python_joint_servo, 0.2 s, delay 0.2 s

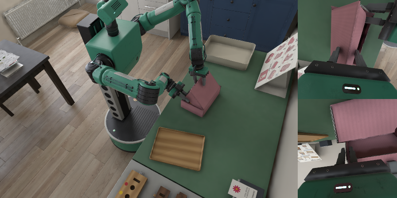R joints 100 13 -127 120 -157 99 133, 584 -60 105, 92 -16 -36, 18 98 1, 14. L joints 120 18 -125 97 108 -58 -31, 614 49 164, 18 -4 -98, -97 18 -19, 49. Torso joints 579. Base. Camera 839 -851 1135, -37 52 -77, 88 46 -11
right.servo_j([1.737, 0.221, -2.209, 2.095, -2.739, 1.729, 2.316])
right.gripper.move(0.014)
left.servo_j([2.092, 0.306, -2.181, 1.700, 1.883, -1.011, -0.543])
left.gripper.move(0.049)
torso.move(0.579)
base.move(0.000, 0.000, 0.000)

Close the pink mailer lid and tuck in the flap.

right.servo_j([1.773, 0.204, -2.180, 2.219, -2.665, 1.824, 2.367])
right.gripper.move(0.019)
left.servo_j([2.088, 0.304, -2.183, 1.697, 1.880, -1.009, -0.543])
